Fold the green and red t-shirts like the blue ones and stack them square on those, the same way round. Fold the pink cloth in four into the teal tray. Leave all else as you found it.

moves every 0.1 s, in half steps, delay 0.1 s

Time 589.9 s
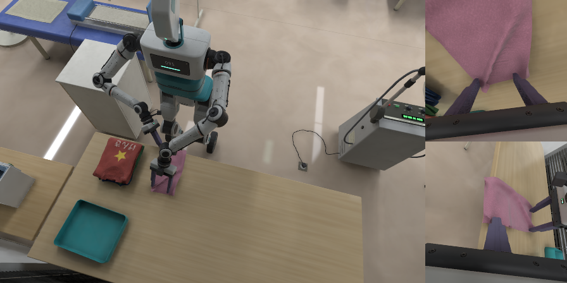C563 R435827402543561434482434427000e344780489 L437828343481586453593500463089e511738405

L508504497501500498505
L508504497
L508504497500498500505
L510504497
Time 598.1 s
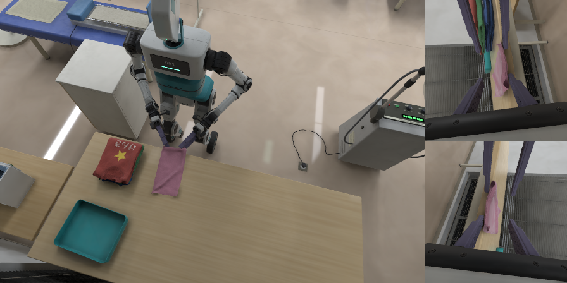C563 R440822406541515410498402483062e385804536 L462822402434515426502598518062e555794506

R500480496 L499480497
R497486490e512502496 L498486495
R497494486e510504491 L497492490
R497498486e506504490 L497496490
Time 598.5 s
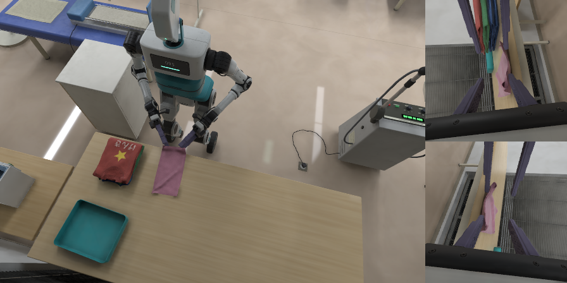C563 R440819404541515410498402483062e387804535 L461819401434515426502598518062e554794506

R496498488e504504491 L498500493
R498500493e502502494 L500500496
Re501500498
hold
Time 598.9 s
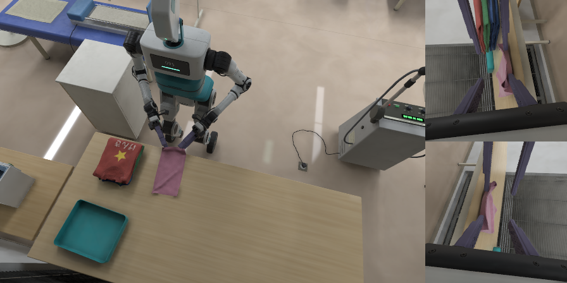C563 R440819402541515410498402483062e387805534 L461818399434515426502598518062e554795505

hold
R501502503505500498496 L500504500504500500496
R501504503510500497500 L502506501509500499500e490502509
R501504503 L501504503
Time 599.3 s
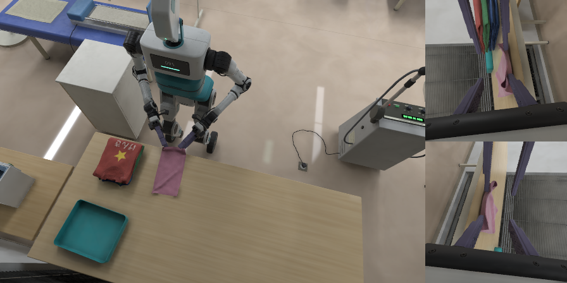C563 R440819403542518411497402479062e389805534 L461819399434517427502598521062e553795506

R501502503502500501500
R500500500502500501500e494500498 L500500500503500499495
R500504500509500499495e507502498 L500504500509500499500
R501510503514500497500 L499510502515500499500
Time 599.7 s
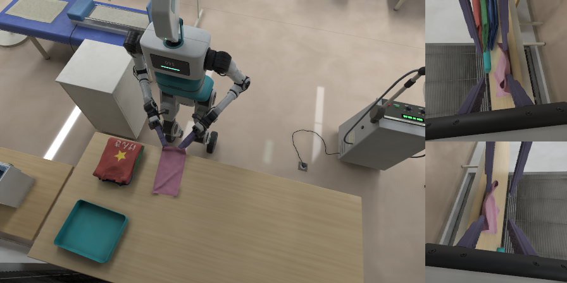C563 R440820403542521411497403476053e390805534 L461820400434520428503597524053e551795507

R503508503511500498500e513502501 L501510503511500498500
Re493500495
R500500500502500501495e483500494 L501500498502500501495
R500506500504500500500 L499504497506500500500
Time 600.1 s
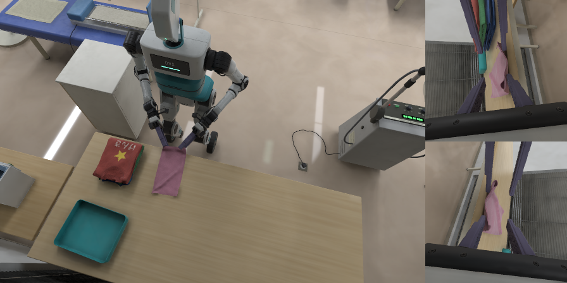C563 R440821403542525413496405470048e389805534 L461821400434524429503595530048e550796508

R502512501509500499500 L498510499510500497500
R502512501511500498500 L500510500510500497500
R503508499509500499500 L501510498509500499500
R503506499504500500500
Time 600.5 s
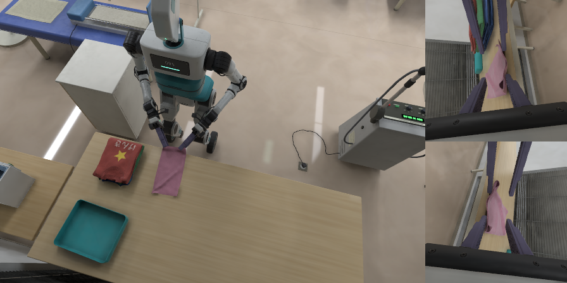C563 R441823403542531415495407464048e391806533 L461823400434530431505593536048e547797509

R500504500503500499497 L500502500
R500502500502500501497
R500500500
hold
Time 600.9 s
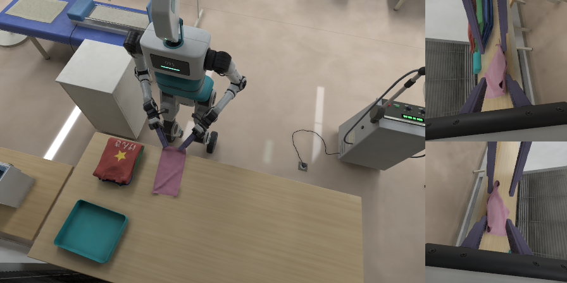C563 R441823403542532415495407463045e392806533 L461823400434530431504593537048e547797509

hold
hold
R500500500500500500493 L500500500500500500490
hold
hold
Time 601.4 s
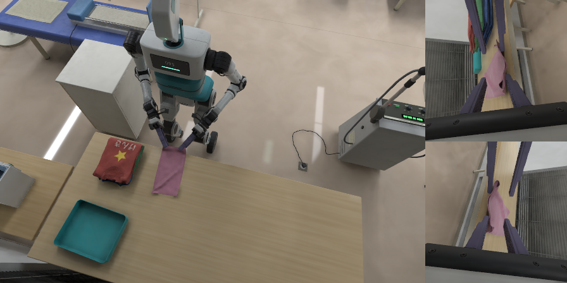C563 R441823403542532415495407463038e392806533 L461823400434531431504593537048e547797509

hold
hold
hold
R500502500500500500492 L500502500500500500492
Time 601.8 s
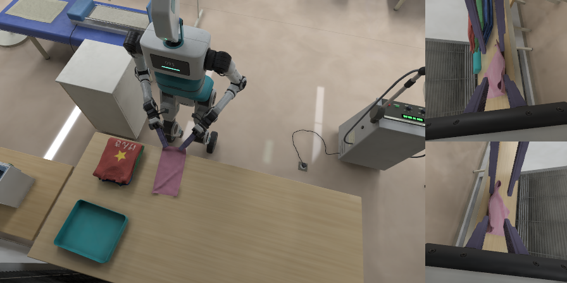C563 R441823403542532415495407463038e392806533 L461823400434530431504593537030e547797509

R501504503 L499506502
R501508503500500500484 L501508503500500500492
R501510503 L501508503
R500510504500500500492 L500508504500500500492
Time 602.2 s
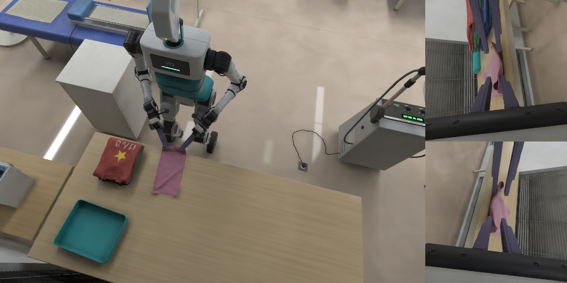C563 R441825404542532415495407463022e391806533 L461825400434531431504593537022e547797509

R500508504 L500508504
R500508504500500500493 L501508503500500500493
R501508503500500500493 L501508503500500500493
R499508502500500500495 L499508504500500500495
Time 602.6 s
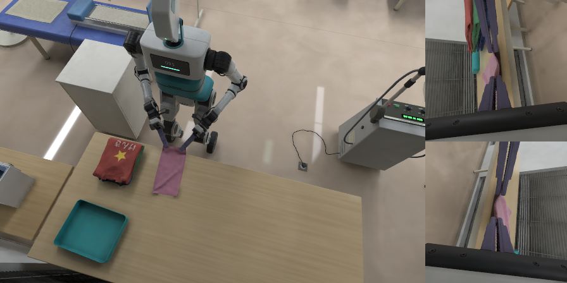C563 R441827405542532415495407463004e391806534 L461826401434530431504593537004e548796509

R499508502 L499510504
R501508503 L501508503
R501508503 L501506503
R499504502
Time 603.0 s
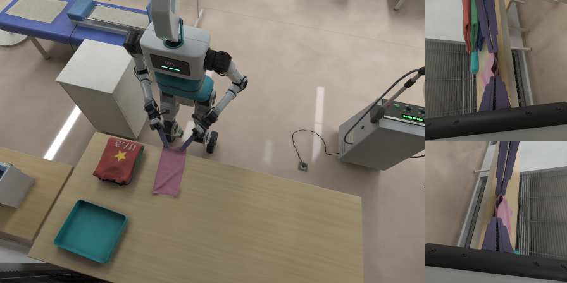C563 R441828405542532415495407463003e391805534 L461828401434530431504593537003e549796509

hold
hold
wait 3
R500490500 L500490500
R498478499 L501478498503500499500
